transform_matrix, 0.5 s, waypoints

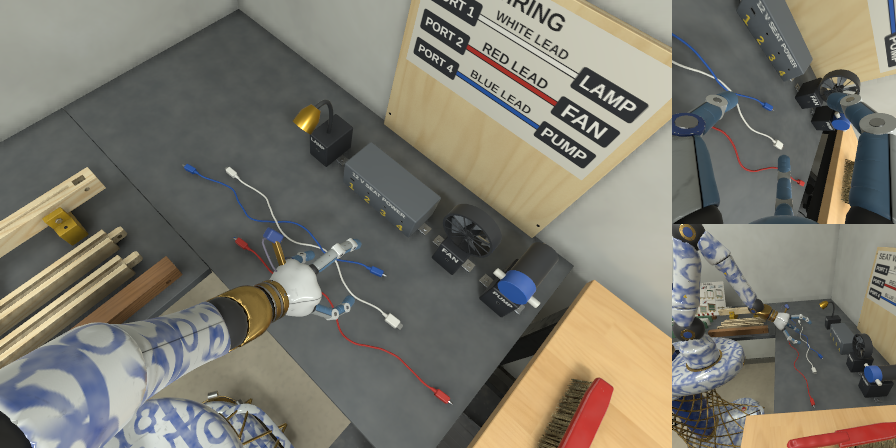R 534 89 154, 82 -7 -56, 20 -89 41, 109, tips 0 -65 147, 53 31 147, -53 31 147. Base. Camera 340 -65 826, 34 29 -90, 71 -70 4
matrix: 0.527 0.205 0.825 0.534 0.449 -0.891 -0.066 0.089 0.722 0.405 -0.562 0.154; gripper: 0.109; thumb: 0.000 -0.065 0.147; index: 0.053 0.031 0.147; middle: -0.053 0.031 0.147
base: 0.000 0.000 0.000

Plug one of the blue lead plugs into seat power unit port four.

matrix: 0.663 -0.153 0.733 0.558 0.210 -0.902 -0.378 0.100 0.718 0.405 -0.566 0.119; gripper: 0.074; thumb: 0.000 -0.051 0.147; index: 0.035 0.020 0.147; middle: -0.035 0.020 0.147
